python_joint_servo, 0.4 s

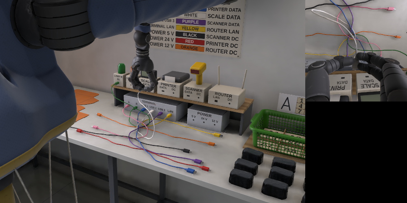R joints 101 34 -111 111 -68 -3 86, 739 -116 185, 13 5 -99, 16 98 7, 7, tips 0 -18 158, 15 10 159, -15 14 160. Torso joints 778. Base. Camera -550 -763 662, 85 39 -35, 42 -91 0
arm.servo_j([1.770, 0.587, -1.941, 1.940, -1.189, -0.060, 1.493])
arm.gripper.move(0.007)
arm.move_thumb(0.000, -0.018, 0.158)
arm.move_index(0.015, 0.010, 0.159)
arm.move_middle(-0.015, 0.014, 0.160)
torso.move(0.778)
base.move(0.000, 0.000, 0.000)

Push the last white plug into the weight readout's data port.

arm.servo_j([1.738, 0.507, -1.947, 1.803, -1.128, -0.028, 1.309])
arm.gripper.move(0.000)
arm.move_thumb(0.000, -0.004, 0.150)
arm.move_index(0.015, 0.000, 0.154)
arm.move_middle(-0.015, 0.003, 0.154)
